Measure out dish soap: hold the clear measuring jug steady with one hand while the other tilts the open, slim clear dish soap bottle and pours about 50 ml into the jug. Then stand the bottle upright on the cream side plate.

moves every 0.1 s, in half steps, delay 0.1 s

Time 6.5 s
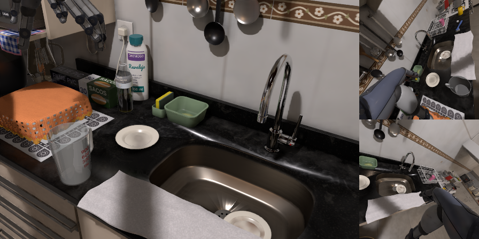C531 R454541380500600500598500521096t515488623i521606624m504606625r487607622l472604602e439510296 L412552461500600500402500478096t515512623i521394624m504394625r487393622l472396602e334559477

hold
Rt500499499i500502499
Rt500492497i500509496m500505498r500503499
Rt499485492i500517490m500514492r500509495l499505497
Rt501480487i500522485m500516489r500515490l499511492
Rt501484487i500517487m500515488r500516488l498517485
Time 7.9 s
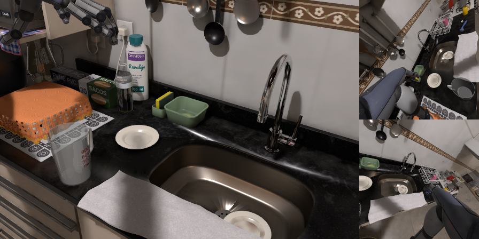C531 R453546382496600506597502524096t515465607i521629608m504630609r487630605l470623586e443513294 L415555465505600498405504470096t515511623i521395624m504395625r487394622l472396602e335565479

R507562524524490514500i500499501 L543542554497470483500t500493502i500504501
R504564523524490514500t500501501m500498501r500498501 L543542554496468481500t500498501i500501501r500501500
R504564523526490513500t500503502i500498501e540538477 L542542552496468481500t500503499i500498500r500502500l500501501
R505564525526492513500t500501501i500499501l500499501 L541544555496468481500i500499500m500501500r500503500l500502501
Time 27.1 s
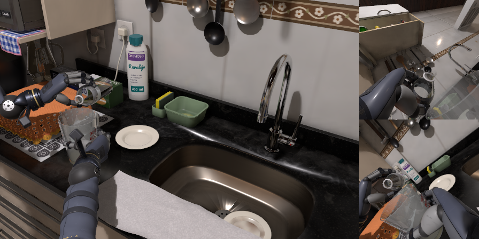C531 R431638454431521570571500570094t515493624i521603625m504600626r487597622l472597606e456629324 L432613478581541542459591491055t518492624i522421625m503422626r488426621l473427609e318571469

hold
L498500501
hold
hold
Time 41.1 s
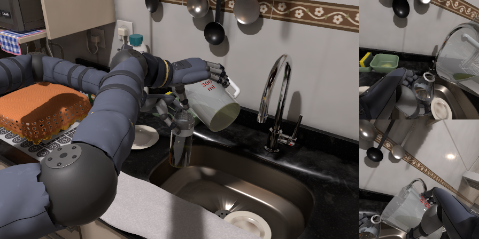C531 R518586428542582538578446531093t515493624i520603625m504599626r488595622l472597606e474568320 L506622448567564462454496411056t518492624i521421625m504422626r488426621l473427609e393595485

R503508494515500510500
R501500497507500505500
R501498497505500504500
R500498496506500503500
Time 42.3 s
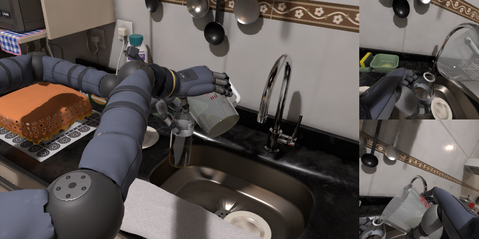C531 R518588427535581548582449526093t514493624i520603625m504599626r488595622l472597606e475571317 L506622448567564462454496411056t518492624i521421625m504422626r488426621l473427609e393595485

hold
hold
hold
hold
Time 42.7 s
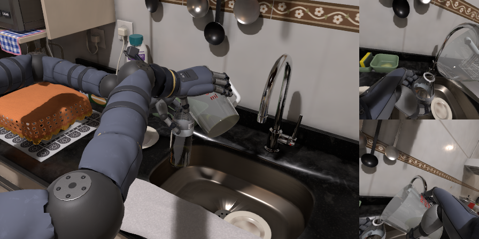C531 R518588427535581548582449526093t514493624i520603625m504599626r488595622l472597606e475571317 L506622448567564462454496411056t518492624i521421625m504422626r488426621l473427609e393595485

hold
hold
hold
hold
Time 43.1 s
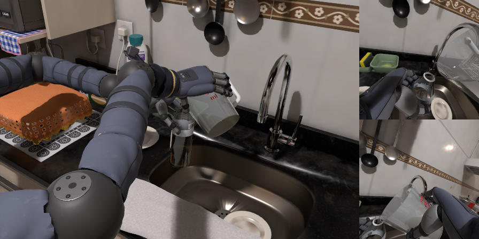C531 R518588427535581548582449526093t514493624i520603625m504599626r488595622l472597606e475571317 L506622448567564462454496411056t518492624i521421625m504422626r488426621l473427609e393595485

hold
hold
hold
hold
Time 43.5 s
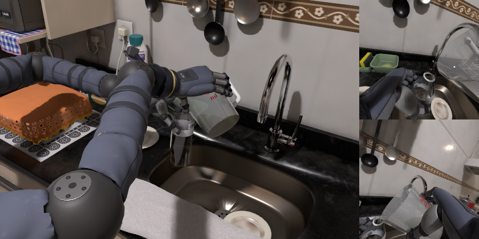C531 R518588427535581548582449526093t514493624i520603625m504599626r488595622l472597606e475571317 L506622448567564462454496411056t518492624i521421625m504422626r488426621l473427609e393595485

hold
hold
hold
hold
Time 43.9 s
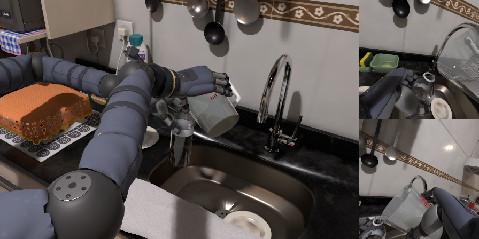C531 R518588427535581548582449526093t514493624i520603625m504599626r488595622l472597606e475571317 L506622448567564462454496411056t518492624i521421625m504422626r488426621l473427609e393595485

hold
R499496498499500498500
R496494498496500498500t501530502i501491502m500492500
R495494499494500494500
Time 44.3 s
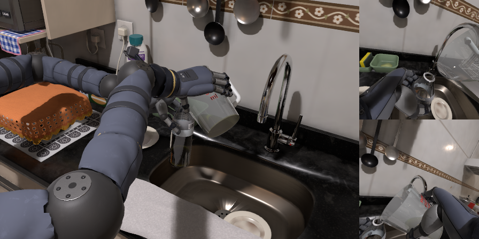C531 R518588427535581547582449526093t514493624i520603625m504599626r488595622l472597606e475571317 L506622448567564462454496411056t518492624i521421625m504422626r488426621l473427609e393595485

R496492500491500493500
R497492502490500494500
R496492505489500493500
R496490505489500490500
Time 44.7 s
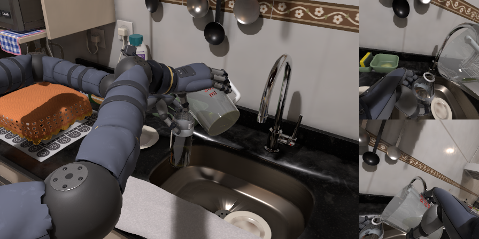C531 R518587427539582542580447529093t515493624i521603625m504599626r488595622l472597606e474568319 L506622448567564462454496411056t518492624i521421625m504422626r488426621l473427609e393595485

R495490503490500492500
R495490503489500493500 Lt499469495r500503499
R496490505489500493500
R496492505491500493500
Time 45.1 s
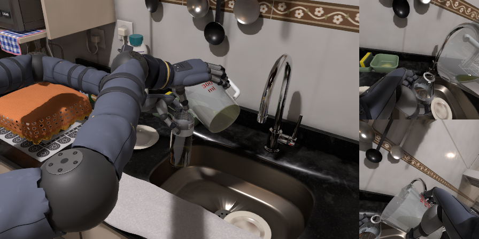C531 R517585428544583535576445534093t515493624i521603625m504599626r488595622l472597606e472565322 L506622448567564462454496411056t518492624i521421625m504422626r488426621l473427609e393595485

R495494503491500493500
R495492503491500493500
R495492503493500495500
R495492503495500496500
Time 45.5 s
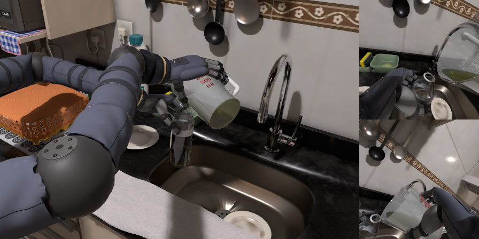C531 R517584429548583529574444537093t515493624i521603625m504599626r488595622l472597606e471563324 L506622448567564462454496411056t517492624i521421625m504422626r488426621l473427609e393595485

R497492502495500496500
R498494501495500496500
R498496501495500496500
R498496501495500496500
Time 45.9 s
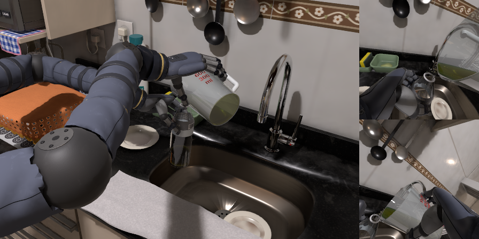C531 R516583429550582526572443540093t515493624i521603625m504599626r488595622l472597606e470561326 L506622448567564462454496411056t517492624i521421625m504422626r488426621l473427609e393595485

R497494502496500498500
R497494502496500498500
Ri499491502r500497500
R497498499
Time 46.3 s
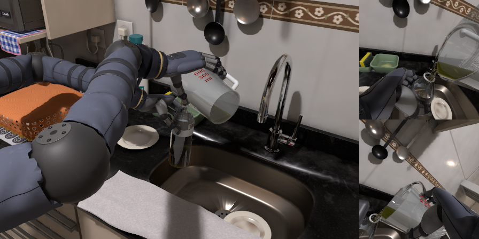C531 R516582430552582524571443541093t515493624i521603625m504599626r488595622l472597606e470561327 L506622448567564462454496411056t517492624i521421625m504422626r488426621l473427609e393595485

hold
hold
hold
hold
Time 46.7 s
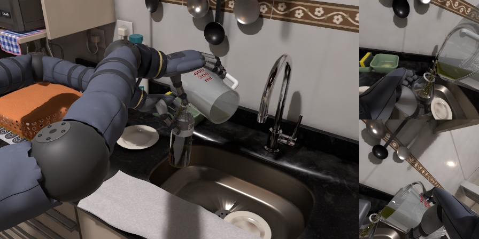C531 R516582430552582524571443541093t515493624i520603625m504599626r487595622l472597606e470561327 L506622448567564462454496411056t517492624i521421625m504422626r488426621l473427609e393595485

Lt501469495
hold
Lt500469495r500502500
hold
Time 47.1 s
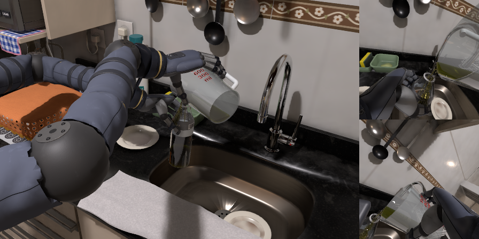C531 R516582430552582524571443541093t515493624i520603625m504599626r487595622l472597606e470561327 L506622448567564462454496411056t517492624i521421625m504422626r488426621l473427609e393595485

hold
hold
R501504495506500503500
R506508490512500509500
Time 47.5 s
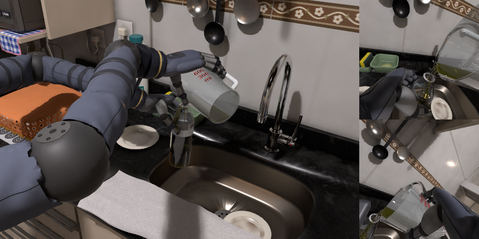C531 R516582430552582524571443541093t515493624i520603625m504599626r487595622l472597606e470561326 L506622448567564462454496411056t517492624i521421625m504422626r487425621l473427609e393595485

R506514487519500512500
R508516486522500515500
R507518489523500516500
R507516489521500516500
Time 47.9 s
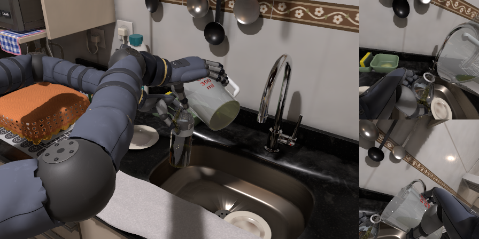C531 R517585428543582536577445533093t515493624i520603625m504599626r487595622l472597606e473566320 L506622448567564462454496411056t517492624i521421625m504422626r487425621l473427609e393595485

R504512491516500511500
R503506494512500509500
R500502496509500507500
R500502496507500505500
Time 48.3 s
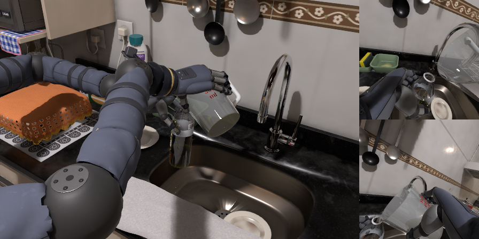C531 R518588427536581546582449527093t515493624i520603625m504599626r487595622l472597606e475570317 L506622448567564462454496411056t517492624i521421625m504422626r487425621l473427609e393595485

hold
hold
hold
hold
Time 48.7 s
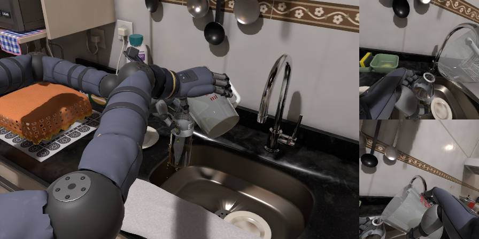C531 R518588426535581548582449525093t515493624i520603625m504599626r487595622l472597606e475571316 L506622448567564462454496411056t517492624i521421625m504422626r487425621l473427609e393595485

hold
hold
hold
hold
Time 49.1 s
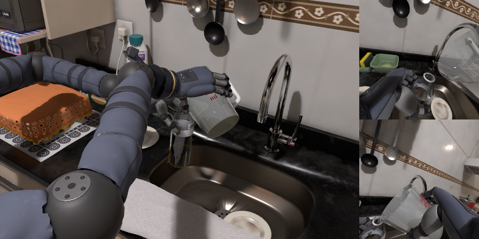C531 R518588426535581548582449525093t515493624i520603625m504599626r487595622l472597606e475571316 L506622448567564462454496411056t517492624i521421625m504422626r487425621l473427609e393595485

hold
hold
hold
hold
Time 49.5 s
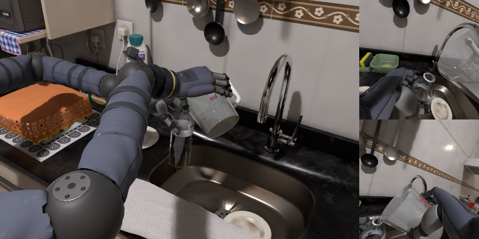C531 R518588427535581548582449525093t515493624i520603625m504599626r487595622l472597606e475571316 L506622448567564462454496411056t517492624i521421625m504422626r487425621l473427609e393595485

hold
hold
hold
hold
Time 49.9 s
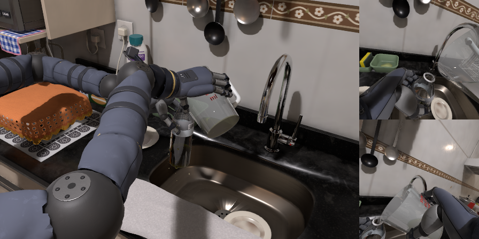C531 R518588427535581548582449525093t515493624i520603625m504599626r487595622l472597606e475571316 L506622448567564462454496411056t517492624i521421625m504422626r487425621l473427609e393595485

hold
hold
hold
hold
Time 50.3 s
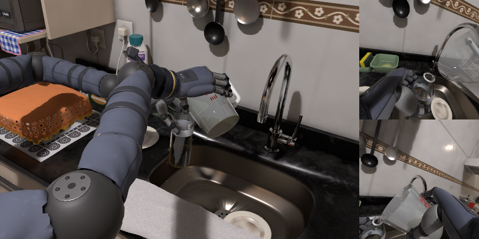C531 R518588427535581548582449525093t515493624i520603625m504599626r487595622l472597606e475571316 L506622448567564462454496411056t517492624i521421625m504422626r487425621l473427609e393595485

hold
hold
hold
hold
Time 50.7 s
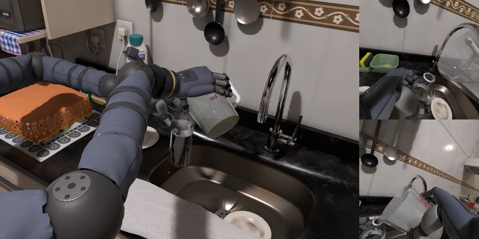C531 R518588427535581548582449525093t515493624i520603625m504599626r487595622l472597606e475571316 L506622448567564462454496411056t517492624i521421625m504422626r487425621l473427609e393595485

hold
hold
hold
hold
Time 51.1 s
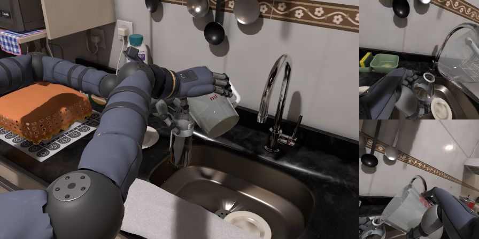C531 R518588426535581548582449525093t515493624i520603625m504599626r487595622l472597606e475571316 L506622448567564462454496411056t517492624i521421625m504422626r487425621l473427609e393595485

Rt500531502i500492502m501492500r500498501
hold
Rr500496501
R501498497503500501500
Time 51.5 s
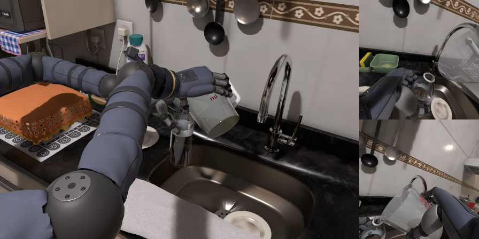C531 R518588426535581548582449525093t514493624i520603625m504599626r487596622l472597606e475571316 L506622448567564462454496411056t517492624i521421625m504422626r487425621l473427609e393595485

R503500494507500505500
R506504490512500509500
R510506485516500511500
R510508482520500514500 L496498500
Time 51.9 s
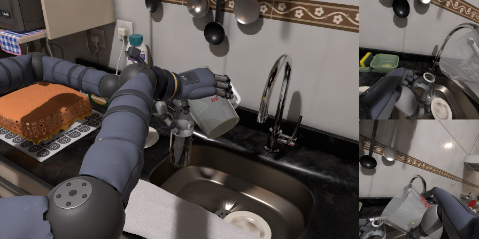C531 R519589425531579553585452522093t514493624i520603625m504599626r487595622l472597606e476574313 L506622448567564462454496411056t517492624i521421625m504422626r487425621l473427609e393595485

R510508482522500515500 L488496507500498500500
R508510482523500516500 L481494516
R500514484523498516500 L473492521500496500500
R482518490522494517500 L469492525
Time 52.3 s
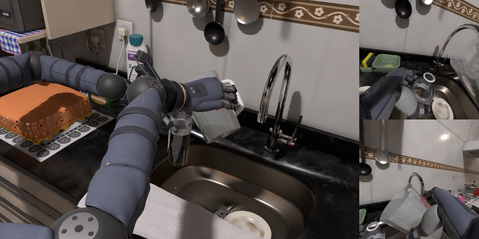C531 R521591422522572566590459515093t514493624i520603625m504599626r487595622l472597606e477581306 L503621451567564463455496411056t517492624i521421625m504422626r487425621l473427609e389594486

R457526497517490518500 L464490530500496500500
R433532504513486518500 L457488534501496502500
R422536509510486517500 L452488537501494502500
R421534512509486516500 L450490541500494500500
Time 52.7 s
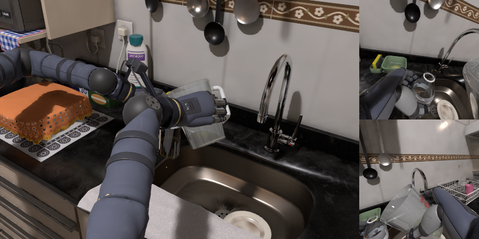C531 R510597422507565576594470518093t514493624i520603625m504599626r487595622l472597606e477589302 L495619458568565466458496409056t517492624i521421625m504422626r487425621l473427609e378590488

R423534511508484514500 L450490541500494500500
R423534511508484514500 L450488541500494500500
R421534512508484514500 L452490540500494500500
R421534512509484516500 L452496540501494502500
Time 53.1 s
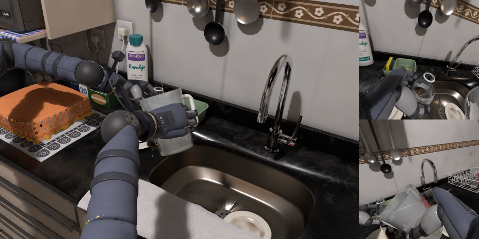C531 R492605425491560579594479527093t514493624i520603625m504599626r487596622l472597606e476598301 L484617467570564469463496407056t517492624i521421625m504422626r487425621l473427609e365584489

R421536512509484516500 L453504539501496502500
R421536512508484514500t501531502m500492500r501497500 L457510537500496500500
R421536512508484514500 L461514532500494500500
R423536511509486516500 L467514526
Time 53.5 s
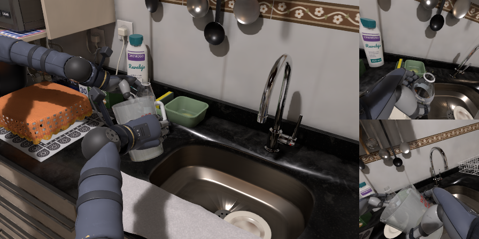C531 R474613428475553581592487537093t514493624i520603625m504599626r488596622l472597606e473608302 L474619476571565472466496406056t517492624i521421625m504422626r487425621l473427609e354579487

R423536511509486516500 L471514522500496500500
R421536512509484516500 L474514520498496501500
R420536514508482514500 L480510517
R424534521508482514500 L485508514501498502500
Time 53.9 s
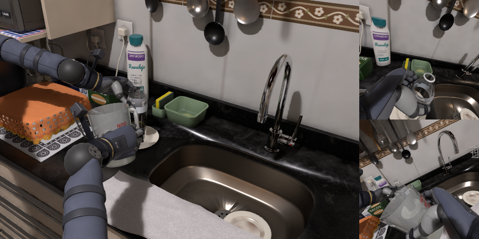C531 R456620431460544581588495547093t514493624i521603625m504599626r488596622l472597606e468619304 L469622481571565474469495405056t517492624i521421625m504422626r487425621l473427609e349575486

R431532536511482515500
R439530550513480514500
R447524559513478514500e470528552
R454522564512480512500e469524558
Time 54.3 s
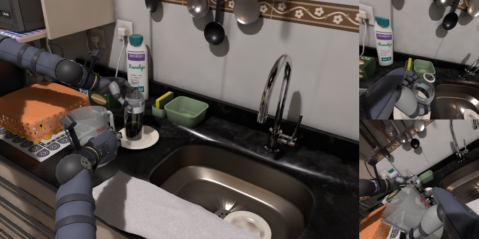C531 R441627440444532576581499559093t514493624i521603625m504599626r488596622l472597606e462626312 L467623482571566474470496405056t517492624i521421625m504422626r487425621l473427609e348575485

R460524558511482510500e471518554
R467528547509486507500t502531502r500496500e480508544
R480534533507492505500e486502531
R490534518504494502500e490502518
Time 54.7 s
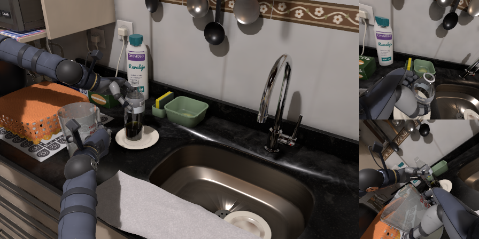C531 R432633452433523571573500569093t514493624i521603625m504599626r488596622l472597606e458628322 L467623482571566474470496405056t517492624i521421625m504422626r487425621l473427609e348575485

R495528507501498502500e491506508 L499498498
R497518502501500502500e493508504
Re496506500
hold
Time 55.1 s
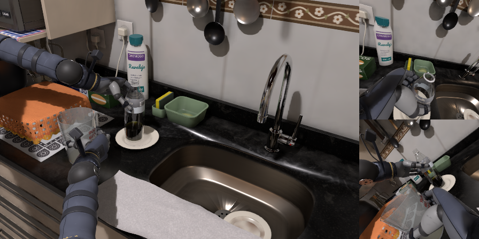C531 R431638453431521570571500570093t515493624i521603625m504599626r487595622l472597606e456629324 L467623482571566474470496405056t517492624i521421625m504422626r487425621l473427609e348575485

R500500500
hold
Rr500498501
hold
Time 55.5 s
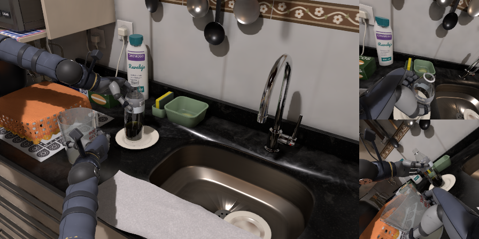C531 R431638454431521570571500570093t515493624i520603625m504599626r487595622l472597606e456629324 L467623482571566474470496405056t517492624i521421625m504422626r487425621l473427609e348575485

Rr501496500
hold
hold
hold
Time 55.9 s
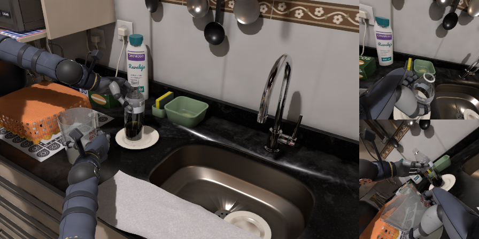C531 R431638454431521570571500570093t515493624i520603625m504599626r488595622l472597606e456629324 L467623482571566474470496405056t517492624i521421625m504422626r487425621l473427609e348575485

Ri499492502r500498501
hold
Rt501525503i499494502m500493501r500498500
Rt500509502i500498501m500497500r500499500 L500504500
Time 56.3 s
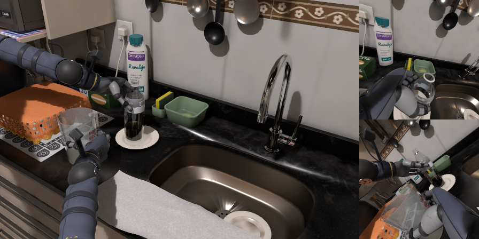C531 R431638454431521570571500570093t515493624i520603625m504599626r488596622l472597606e456629324 L467623482571566474470496405056t517492624i521421625m504422626r487425621l473427609e348575485

Rt500499500i501501500m500501500r500500499 L498512501
Rt500498500i501502500m500502500r500502500l500502499 L498514501497500499500
Rt500497499i500503499m500503500r500503500l500503499 L498510501
Rt500497499i500504498m500504500r500504500l500504498 L499506498500500500500
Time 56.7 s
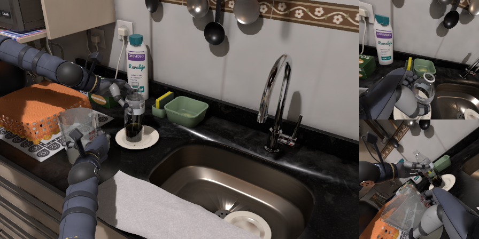C531 R431638454431521570571500570096t515490624i521604625m504601626r487597621l472598606e456629324 L467625482571565474470495405056t517492624i521421625m504422626r487425621l473427609e348575485

Rt500489495i500512494m500511496r500516496l500511493 L499502498
Rt500485492i500515490m500517491r500520492l500516489
Rt500487493r500515493
Rt498494496i501505495r500508495
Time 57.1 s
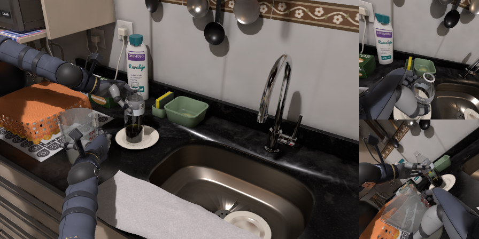C531 R431638453431521570571500570096t515477618i520617618m504616620r487616616l472611597e456629324 L467625482571565474470495405056t517492624i522421625m504422626r487425621l473427609e348575485

Rt500498498l499504497
hold
R503502501
hold
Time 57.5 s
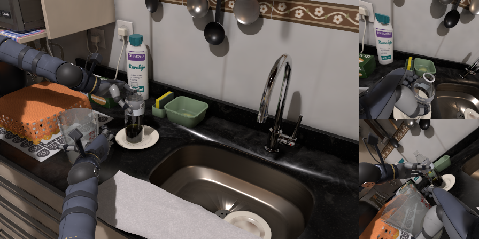C531 R431638454431521570571500570096t515474615i521620615m504620617r487621613l472616593e456629324 L467625482571565474470495405056t517492624i522421625m504422626r487425621l473427609e348575486

R500500500
hold
hold
L500498500
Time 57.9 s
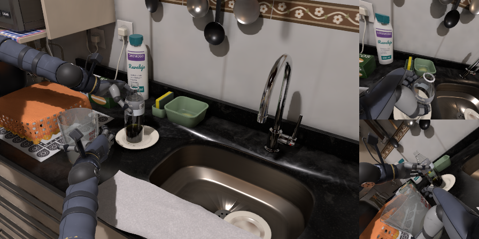C531 R431638454431521570571500570096t515474615i521620615m504620617r487621613l472616593e456629324 L467625482571565474470495405056t517492624i522421625m504422626r487425621l473427609e348575485

hold
hold
hold
hold
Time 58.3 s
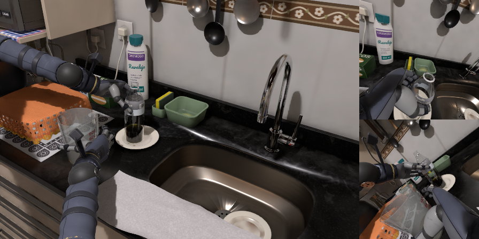C531 R431638454431521570571500570096t515474615i521620615m504620617r487621613l472616593e456629324 L467625482571565474470495405056t517492624i522421625m504422626r487425621l473427609e348575485

hold
hold
hold
Lt500470496i499516498m501510498
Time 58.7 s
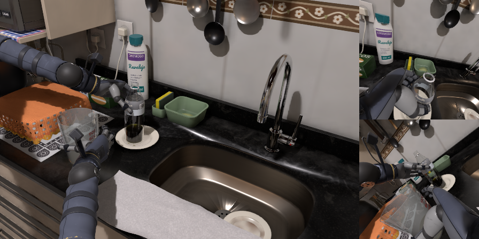C531 R431638454431521570571500570096t515474615i521620615m504620617r487621613l472616593e456629324 L467625482571565474470495405056t517492624i522421625m504422626r487425621l473427609e348575485

Lt500486499i499508499m500505499r500501500
Lt500501500i501500500m499500500r500499500
Lt500501500i500498500m500498500r500498500l500498500
Lt500502500i500497500m500497500r500497500l500496500
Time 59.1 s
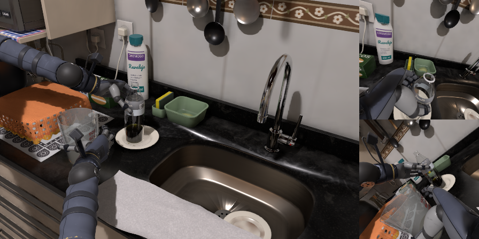C531 R431638454431521570571500570096t515474615i521620615m504620617r487621613l472616593e456629324 L467625482571565474470495405059t517494624i522420626m503421626r487425621l473427609e348575485

Lt500503500i500496500m500496500r500496500l500495500
Lt500506500i500492500m500490500r500487500l500487500
Lt499506500i500490500m500489500r500485500l500482498
Lt499502500
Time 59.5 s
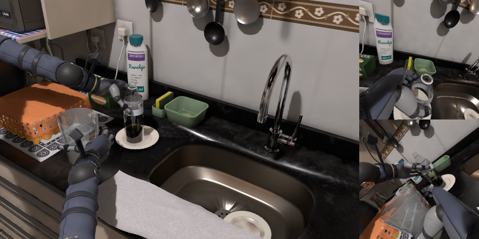C531 R431638454431521570571500570096t515474615i521620615m504620617r487621613l472616593e456629324 L467625482571565474470495405071t517499624i521413626m503413626r487415622l472416610e348575485

hold
Lt499500500i500497500m501498499r500497500l500497499
R508498490 L484492505t499506500i500492500m501492499r500492500l500494497
R522494478 L460480514t499504500i500495500m500498500r500497500l500498499
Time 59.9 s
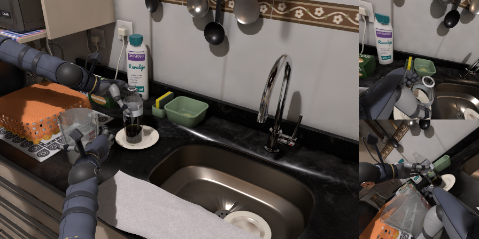C531 R431638453431521570571500570096t515474615i521620615m504620617r487621613l472616593e457629323 L467625482571565474470495405080t515501624i521406626m504407625r487406621l472404607e347574485

R534488464 L442468520t500505500i500495500m500494500r500494500l500495498
R542484452 L436462521t500502500m500498500r500498500l499496498
R550482447 L439464519t500503500i499497500m500495500r500495500l499494497
R554484445 L450470518
